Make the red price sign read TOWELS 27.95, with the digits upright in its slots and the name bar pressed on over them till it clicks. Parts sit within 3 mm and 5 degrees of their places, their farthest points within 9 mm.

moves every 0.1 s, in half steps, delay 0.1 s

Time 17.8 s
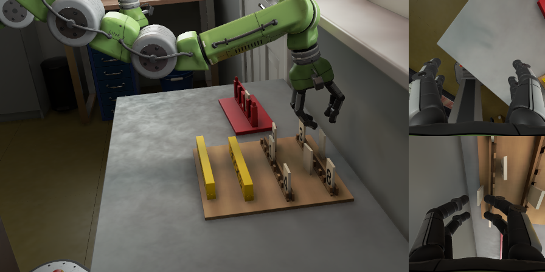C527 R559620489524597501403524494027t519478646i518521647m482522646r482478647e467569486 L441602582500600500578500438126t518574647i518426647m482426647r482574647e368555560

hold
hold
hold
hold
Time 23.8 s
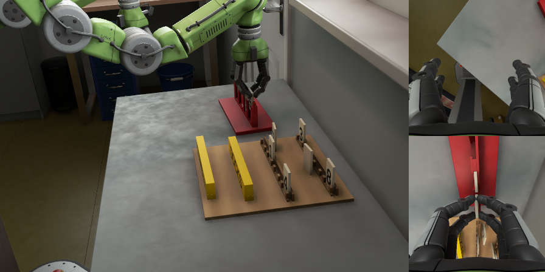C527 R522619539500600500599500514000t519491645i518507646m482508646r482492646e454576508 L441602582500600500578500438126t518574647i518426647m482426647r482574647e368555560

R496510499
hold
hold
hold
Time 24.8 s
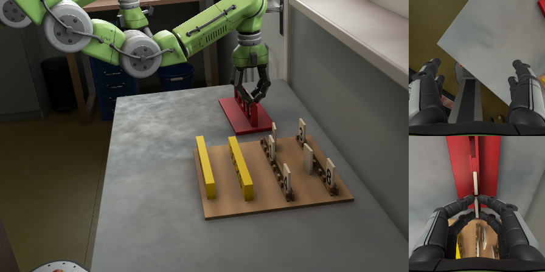C527 R522622539500600500599500514004t519489646i518509646m482510647r482490646e453577508 L441602582500600500578500438126t518574647i518426647m482426647r482574647e369555560

R500474494t500491501i500510500m500510500r500491500
R505456481t500491501i500511500m500510500r500490500
R516454450
R526464422500498500500
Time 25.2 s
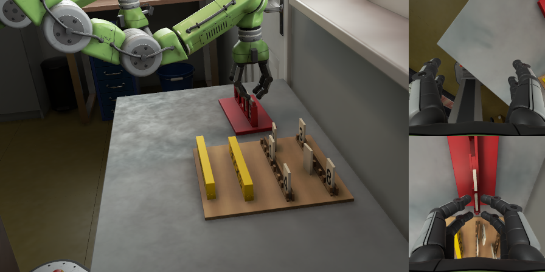C527 R524616537500600501599500514022t519480647i518518646m482519647r482482647e455574506 L441602582500600500578500438126t518574647i518426647m482426647r482574647e369555560

R533480405i500502500r500498500
R536490400498496499500
R537498398498496499500
R536498400498494499500
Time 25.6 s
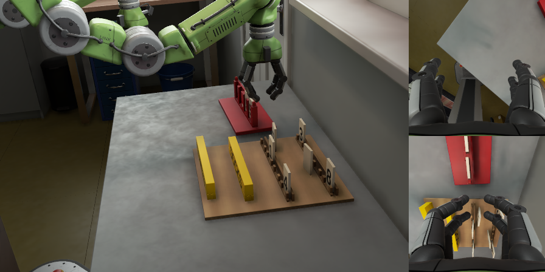C527 R531613517500600500599500516026t519479647i518521647m482521647r482479647e459572498 L441602582500600500578500438126t518574647i518426647m482426647r482574647e369555560

R535498400
R535496400501496498500
R535496400501496498500
R535498400499494498500
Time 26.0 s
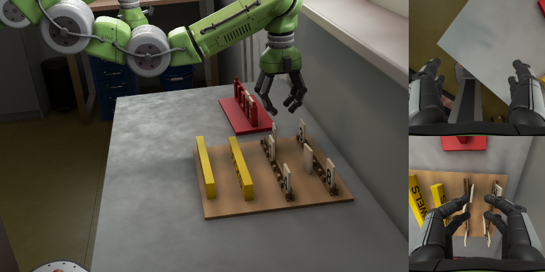C527 R539613496500600501598500519027t519479647i518521647m482521647r482479647e464569488 L441602582500600500578500438126t518574647i518426647m482426647r482574647e368555560

R534504402
R532514409500496500500
R523528434
R513536462
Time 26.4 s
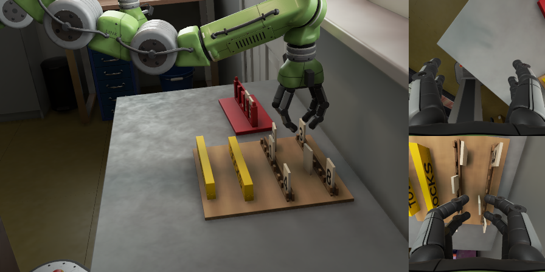C527 R546616477500600501597500522027t519479647i518521647m482521647r482479647e470564480 L441602582500600500578500438126t518574647i518426647m482426647r482574647e368555560

R502526484499500498500
hold
R495498503
hold
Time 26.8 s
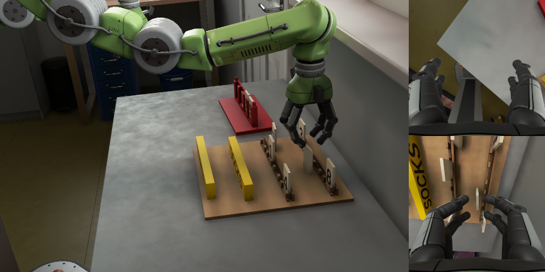C527 R548620473501600500597499523027t519479647i518521647m482521647r482479647e470564479 L441602582500600500578500438126t518574647i518426647m482426647r482574647e368555560

hold
hold
R499512498501500498500t500506500i500495500m500494500r500505500
R501524496
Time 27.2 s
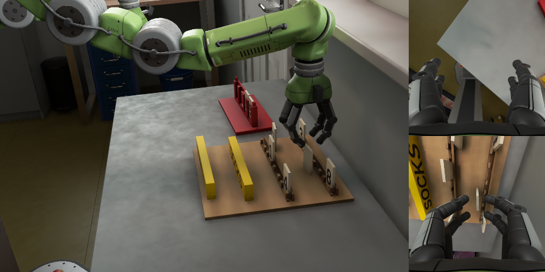C527 R548620473501600500597499523026t519479647i518521647m482521647r482479647e470565479 L441602582500600500578500438126t518574647i518426647m482426647r482574647e368555560

R499528498t500506500i500495500m500494500r500505500
R498522499t500506500i500495500m500494500r500505500
R496514499t500505500i500495500m500494500r500505500
R498506499t500506500i500495500m500494500r500505500
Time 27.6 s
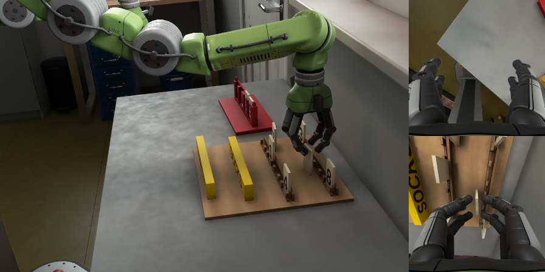C527 R548626473501600501597499523011t519487647i518515647m482513647r482485647e470565479 L441602582500600500578500438126t518574647i518426647m482426647r482574647e368555560

Rt500505500i500495500m500494500r500505500
Rt500506500i500495500m500494500r500505500
Rt500502500i500498500m500495500r500505500
Rt499503498i500495498m500495497r500504498
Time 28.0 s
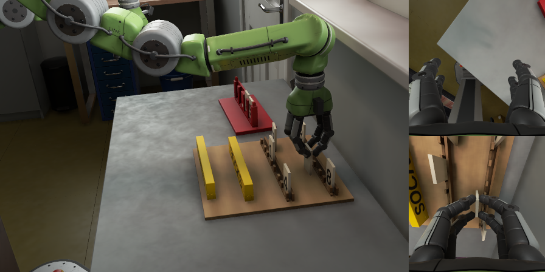C527 R548627473501600501597498523002t519493647i518511647m482508648r482489647e470565479 L441602582500600500578500438126t518574647i518426647m482426647r482574647e368555560

Rt499507496i500489495m500490494r500510495
Rt500511494i500484492m500485491r500515492
R496494499
R496472499m500485493
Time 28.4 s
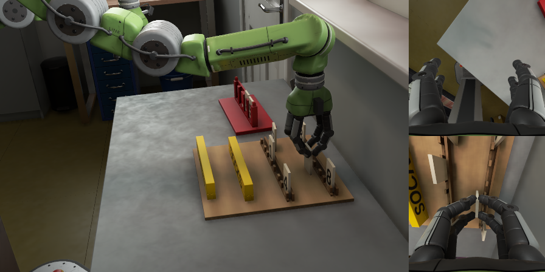C527 R548627473501600501597499523000t519493646i518510646m482507646r482491646e470565479 L441602582500600500578500438126t518574647i518426647m482426647r482574647e368555560

R496444501
R495416505501496498500
R492404514500488500500
R484414543500466500500
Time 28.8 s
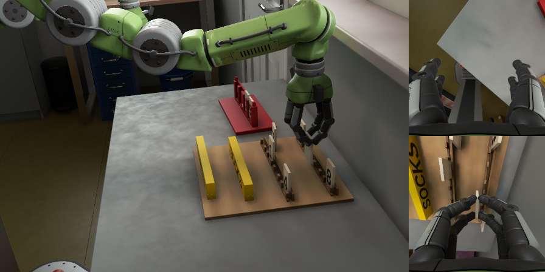C527 R548615474502600501597497524000t519494646i518510646m482507646r482491646e470563479 L441602582500600500578500438126t518574647i518426647m482426647r482574647e368555560

R473436573498444501500
R466468590498424501500
R467484595498414501500
R467496595499410502500
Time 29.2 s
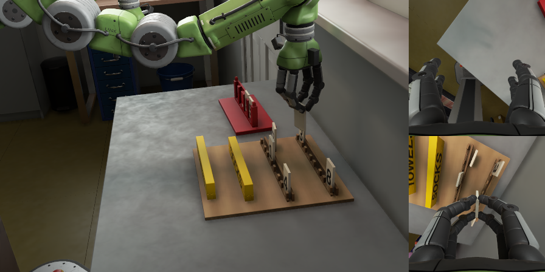C527 R543604488502600500578498562000t519494646i518510646m482507646r482491646e467563487 L441602582500600500578500438126t518574647i518426647m482426647r482574647e369555560

R468496593499410502500
R466496592499410502500
R468494593498410501500
R468496593498410501500
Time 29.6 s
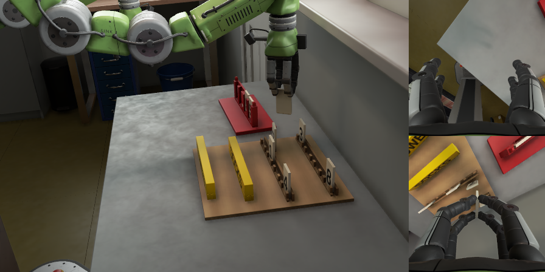C527 R537604508501600500525499597000t519494646i518510646m482507646r482491646e463563496 L441602582500600500578500438126t518574647i518426647m482426647r482574647e369555560

R468494593500410500500
R466496592500410500500
R468494593500410500500
R468496593499412502500
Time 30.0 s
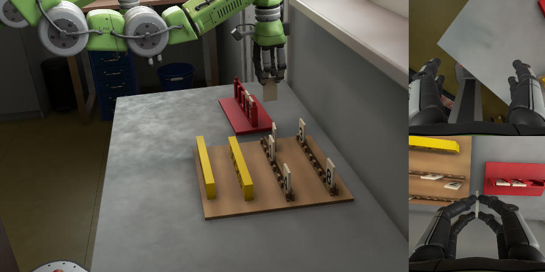C527 R531603527501600500462501592000t519494646i518510646m482507646r482491646e459561505 L441602582500600500578500438126t518574647i518426647m482426647r482574647e369555560

R468494593499410502500
R466494592500410500500
R468494593502412501500
R468494593502412501500
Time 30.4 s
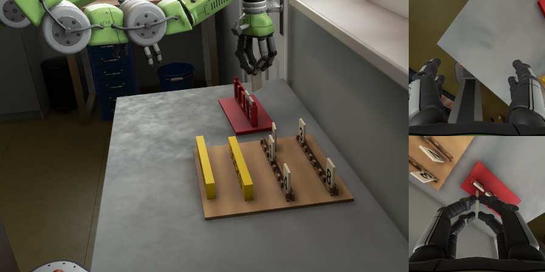C527 R525603547500600500414501551000t519494646i518510646m482507646r482491646e457557514 L441602582500600500578500438126t518574647i518426647m482426647r482574647e369555560

R468496593500412500500
R467498597500422500500e494466550 Le504502501
R465502596502438501500e498470551
R470514577502464501500e497484541
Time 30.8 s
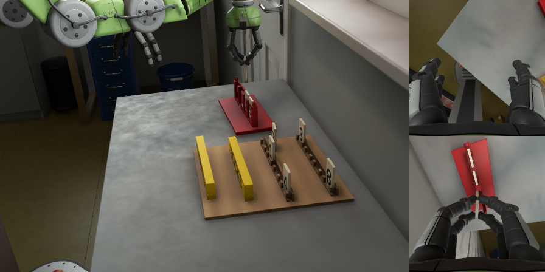C527 R519603567499600499400499495000t519494646i518510646m482507646r482491646e456551524 L441602582500600500578500438126t518574647i518426647m482426647r482574647e369555560

R480526550501484498500
R489520524
R496506507502500499500
hold
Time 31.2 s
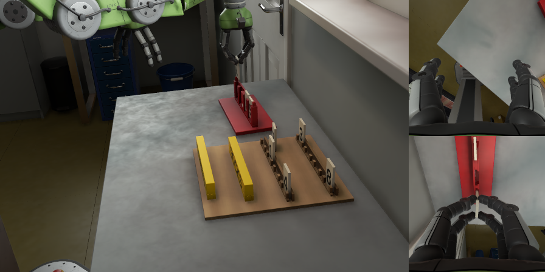C527 R516607576500600499401500483000t519494646i518510646m482507646r482491646e456552528 L441602582500600500578500438126t518574647i518426647m482426647r482574647e369555560

R497496497
R497498497500500500500
R497506497498492499500
R497514497498486499500
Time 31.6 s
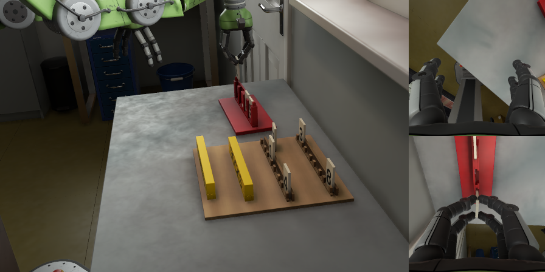C527 R516607576500600500402500482000t519494646i518510646m482507646r482491646e456552528 L441602582500600500578500438126t518574647i518426647m482426647r482574647e369555560

R495516496498488499500
R497512497
R497510497
R496512499
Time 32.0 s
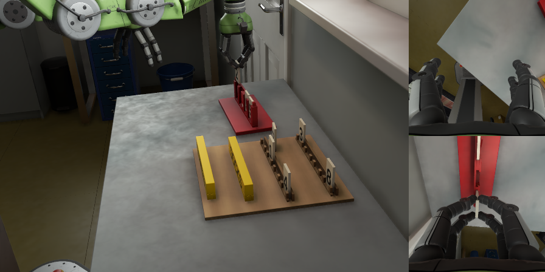C527 R516610576500600499403499476000t519494646i518510646m482507646r482491646e455553528 L441602582500600500578500438126t518574647i518426647m482426647r482574647e369555560

R496518499
R498522499
R498526499
R498528499
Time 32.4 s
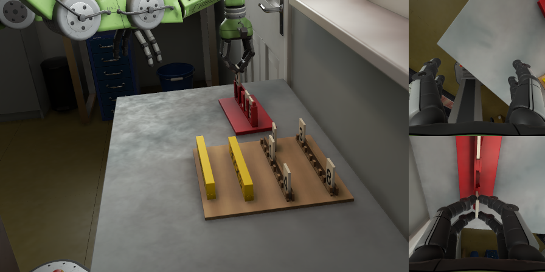C527 R516615575500600499403500476000t519494646i518510646m482507646r482491646e455555528 L441602582500600500578500438126t518574647i518426647m482426647r482574647e369555560

R496528499
R496522499
R496516499
R496510499
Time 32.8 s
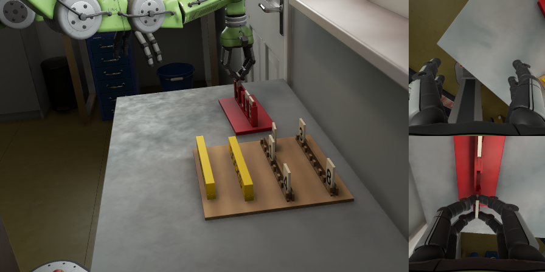C527 R516620576500600499403500476000t519494646i518510646m482507646r482491646e455557528 L441602582500600500578500438126t518574647i518426647m482426647r482574647e369555560

hold
R496498499
Ri499485493m499486494r499514494
hold
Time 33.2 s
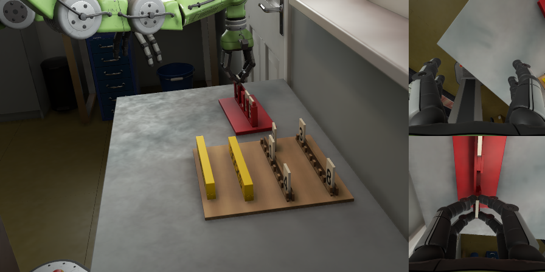C527 R516622576500600499403500476000t519494646i518510646m482507646r482491646e455557528 L441602582500600500578500438126t518574647i518426647m482426647r482574647e369555560

Rt500507497i499488495m499489496r499511496
R496498499t500502499i500496499m500496499r500504499
R496500499t500499500i500501500m500501500r500499500
Rt500499500i500501500
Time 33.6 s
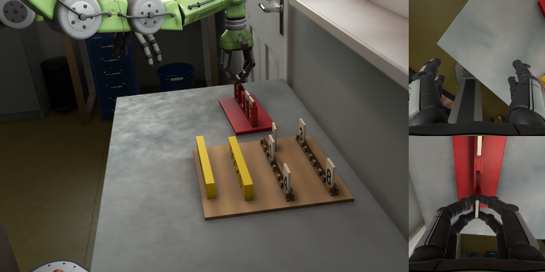C527 R516622576500600499403500476002t519493647i518510647m482508647r482490647e455557528 L441602582500600500578500438126t518574647i518426647m482426647r482574647e369555560

R496500499t500499499i500502499m500502499r500498499
Rt500498499i500502499m500502499r500498499
R497494497t500493500i500506500m500506500r500494500
R499474489t500488500i500511500m500511500r500487500
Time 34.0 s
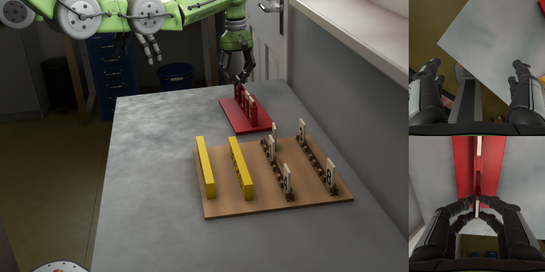C527 R516622576500600499403500476006t519490646i518513646m482510646r482488646e455558528 L441602582500600500578500438126t518574647i518426647m482426647r482574647e369555560

R503454476t500490501i500508501r500490501
R509452444500502500500m500507500r500495500
R516466413500506500500
R522482394500508500500
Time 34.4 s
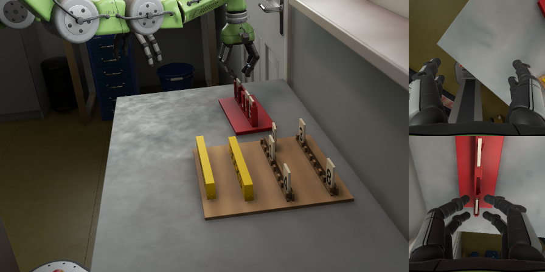C527 R518614568500600499403500477026t519479647i518521647m482520646r482478646e455558521 L441602582500600500578500438126t518574647i518426647m482426647r482574647e369555560

R523492388500510500500
R523498388500512500500
R523500388499512502500
R523498390499512502500
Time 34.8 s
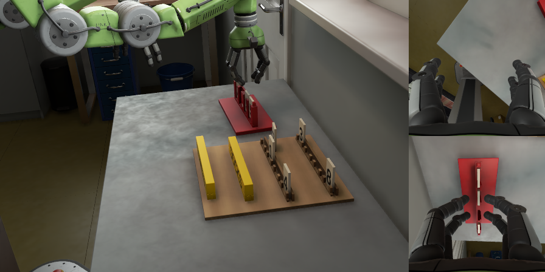C527 R523613545501600500401501484026t519479647i518521647m482521647r482479646e454562509 L441602582500600500578500438126t518574647i518426647m482426647r482574647e369555560

R523498390498512499500
R523498388498512499500
R523500388498512499500
R522506392500510500500
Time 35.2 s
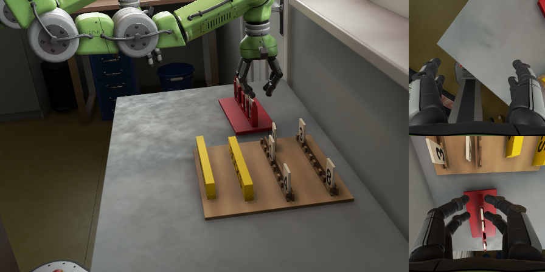C527 R528613522500600500400500493026t519479647i518521647m482521647r482479646e455563499 L441602582500600500578500438126t518574647i518426647m482426647r482574647e369555560

R521514398500510500500
R515528425
R509538455
R501528482
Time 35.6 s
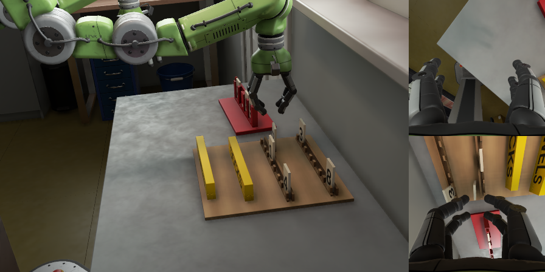C527 R532618504500600501400500498026t519479647i518521647m482521647r482479646e457565492 L441602582500600500578500438126t518574647i518426647m482426647r482574647e369555560

hold
hold
hold
R498510499t500504500i500497500m500497500r500502501
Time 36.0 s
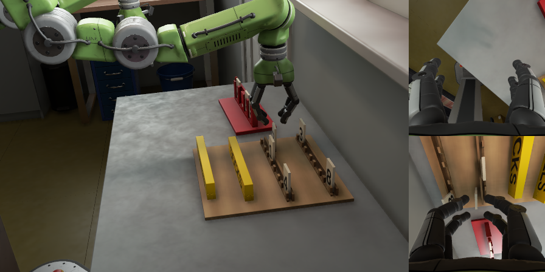C527 R533620503500600500400500498026t519479647i518521647m482521647r482479646e456565492 L441602582500600500578500438126t518574647i518426647m482426647r482574647e369555560

R499524498500502500500t500506500i500494500m500495500r500504501
R499528498t500506500
R498524499t500506500i500494500m500495500r500506500
R498514499t500506500i500494500m500495500r500506500
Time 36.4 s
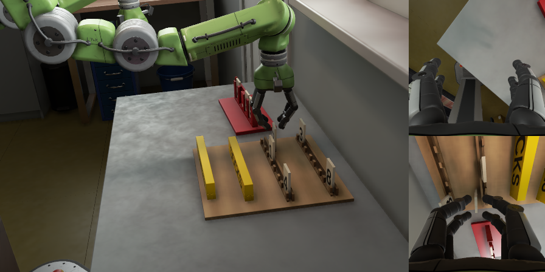C527 R533625502500600500400500499015t519485647i518516647m482517647r482482647e456567492 L441602582500600500578500438126t518574647i518426647m482426647r482574647e369555560

R496506499t500506500i500494500m500495500r500506500
R496500499t500506500i500494500m500495500r500506500
Rt500506500i500494500m500495500r500506500
Rt500501499i500499499m500495500r500506499
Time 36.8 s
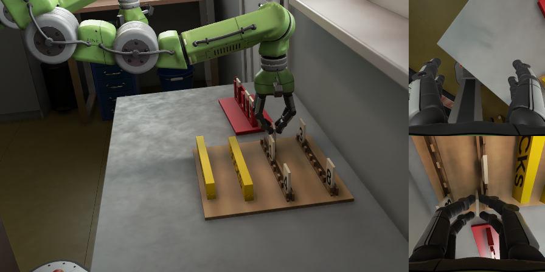C527 R533627502500600500400500499003t519492647i518511647m482511647r482489647e456568492 L441602582500600500578500438126t518574647i518426647m482426647r482574647e369555560

Rt500500499i500499499m500495500r500506499
Rt500505498i500493497m500496498r500505498
Rt500510496i500487495m500491495r500509495
R498494499t500513495i500482493m500486493r500515493
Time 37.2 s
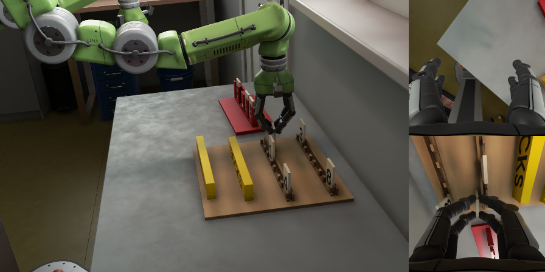C527 R533627502500600500400500499001t519493647i518510647m482509647r482492647e456568492 L441602582500600500578500438126t518574647i518426647m482426647r482574647e369555560

R498472499i500482492m500485493r500515493
R498444501
R494414507
R491398516500498500500
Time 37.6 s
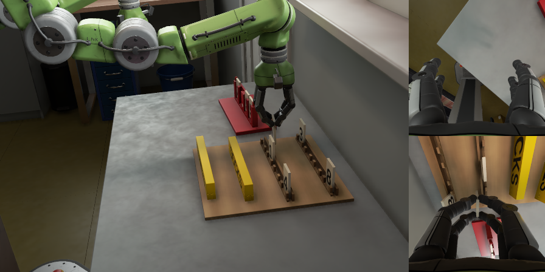C527 R533617503500600500400500499000t519494647i518510647m482509646r482493646e456564492 L441602582500600500578500438126t518574647i518426647m482426647r482574647e369555560

R485412548500494500500
R477442581500492500500e498464537 Le504502501
R471470602499492502500
R471484610500492500500
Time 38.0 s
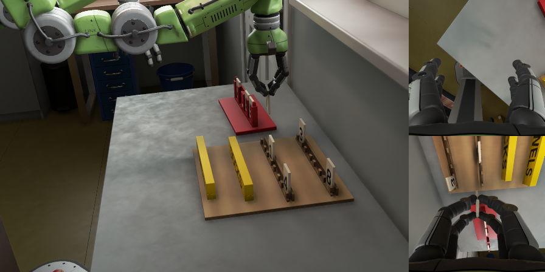C527 R529604517500600500400500495000t519494647i518510647m482509646r482493646e456557498 L441602582500600500578500438126t518574647i518426647m482426647r482574647e369556560

R469492612500492500500
R469492612500490500500
R469492610502490501500
R469492610502492501500
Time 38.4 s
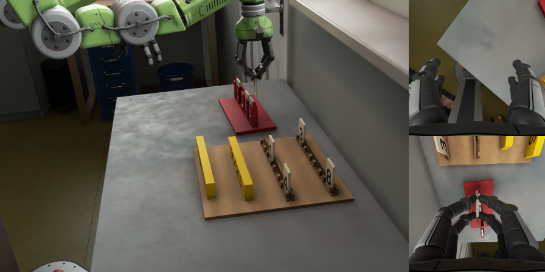C527 R524603540500600499401500488000t519494647i518510647m482509646r482493646e455556509 L441602582500600500578500438126t518574647i518426647m482426647r482574647e369556560

R469494610502492501500
R470500606500492500500
R477514583
R482526555
